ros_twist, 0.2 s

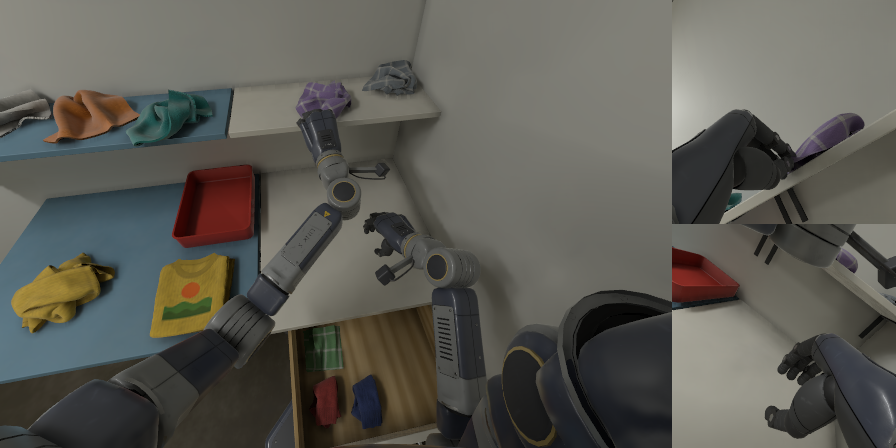R 450 -173 909, 35 16 -92, 91 20 37, 42, tips 15 18 124, 21 75 125, 4 75 125, -13 76 122, -28 77 110. L 682 -74 1100, 92 13 -38, -37 -6 -93, 0, tips 17 -50 122, 22 -57 127, 4 -42 123, -12 -47 122, -28 -49 110. Base. Head -10 52. Camera 112 -19 1440, 60 -10 -79, -17 -98 0

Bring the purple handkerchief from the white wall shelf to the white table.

right_twist: {linear: {x: 0.000, y: 0.000, z: 0.000}, angular: {x: 0.00, y: 0.00, z: 0.00}}
right_gripper: {position: 0.042}
right_thumb: {thumb_x: 0.000, thumb_y: 0.000, thumb_z: 0.000}
right_index: {index_x: 0.000, index_y: 0.000, index_z: 0.000}
right_middle: {middle_x: 0.000, middle_y: 0.000, middle_z: 0.000}
right_ring: {ring_x: 0.000, ring_y: 0.000, ring_z: 0.000}
right_little: {little_x: 0.000, little_y: 0.000, little_z: 0.000}
left_twist: {linear: {x: 0.000, y: 0.000, z: 0.000}, angular: {x: 0.00, y: 0.00, z: 0.00}}
left_gripper: {position: 0.000}
left_thumb: {thumb_x: 0.000, thumb_y: 0.007, thumb_z: 0.005}
left_index: {index_x: 0.000, index_y: 0.000, index_z: 0.000}
left_middle: {middle_x: 0.000, middle_y: 0.000, middle_z: 0.000}
left_ring: {ring_x: 0.000, ring_y: 0.000, ring_z: 0.000}
left_little: {little_x: 0.000, little_y: 0.000, little_z: 0.000}
cmd_vel: {linear: {x: 0.000, y: 0.000}, angular: {z: 0.00}}
head: {pan: 0.00, tilt: 0.00}
